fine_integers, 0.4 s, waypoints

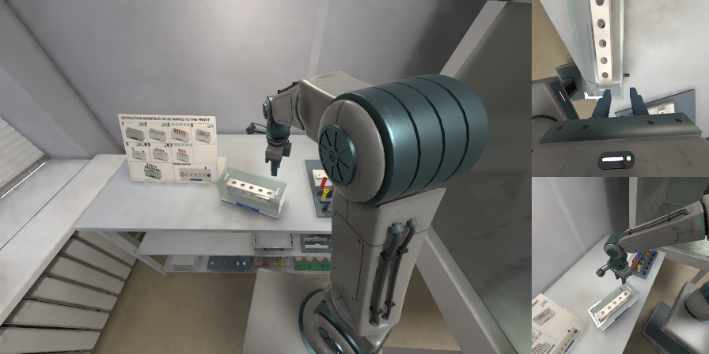R 453 208 190, 0 0 -100, 100 -10 0, 34. Base. Camera 1 164 640, 67 12 -74, 17 -98 0
45308,20833,19040,23226,21104,-32,3369,0,0,0

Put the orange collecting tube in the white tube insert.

49124,6975,17873,21443,22871,-59,3369,0,0,1
